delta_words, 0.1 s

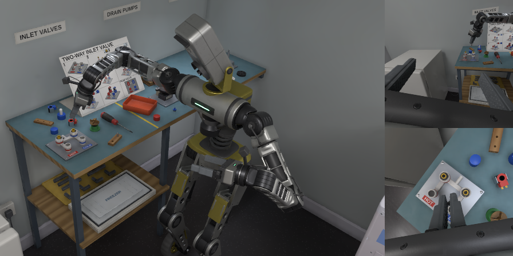R -426 1000 1494, -43 90 -7, -16 1 99, 6. L 103 852 1044, -91 7 41, 41 33 85, 110. Base. Camera 1154, 5 57 82, 100 -8 0

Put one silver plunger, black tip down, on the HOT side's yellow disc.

R right 1 up 1 away 2 tipaway 0 close 6 L right 1 up 1 away 2 tipaway 0 B514500499
